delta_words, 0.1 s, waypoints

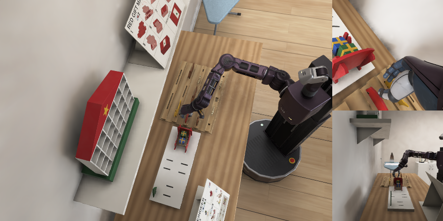R -7 1671 735, 0 100 0, -100 0 0, 23, tips 12 21 104, 18 57 105, 4 57 105, -10 58 103, -23 59 92. Base. Camera 1794, -7 90 42, 100 8 0

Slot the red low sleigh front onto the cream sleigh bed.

R right 2 down 24 away 15 cw 14 tipright 1 close 1t500500500i500501500m499501500r500501500l500501500 B500500500
